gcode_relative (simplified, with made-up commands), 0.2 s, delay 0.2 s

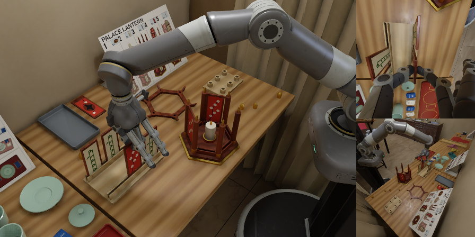R 730 133 180, -7 5 -100, -86 50 9, 1, tips 0 -15 176, 30 117 164, 0 10 178, -30 117 163. Base. Camera 488 806 969, 10 -71 -69, -99 -15 2

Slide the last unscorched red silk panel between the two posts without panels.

G91 G1 X-29.4 Y-4.2 Z17.5 A-0.1 B0.4 C-11.0 S0.0
M100 (index) 0.0 -5.0 2.7
M100 (ring) 0.0 -4.9 2.6
